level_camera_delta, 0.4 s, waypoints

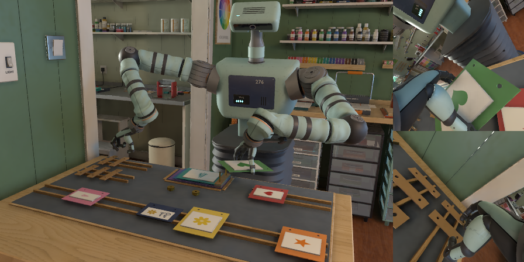R -286 427 1325, -3 100 2, -92 -4 38, 25, tips 14 13 90, 13 66 92, 5 36 62. L 168 398 1102, -9 100 1, 28 3 -96, 81, tips 13 22 97, 18 -99 99, 3 -99 100. Base. Camera 1267, 0 24 97, 100 -2 0

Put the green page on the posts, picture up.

R480529509500500501501t500499500i501500500m500500500 L449500528500527501500t500498501i500502501m500501500 B500500500
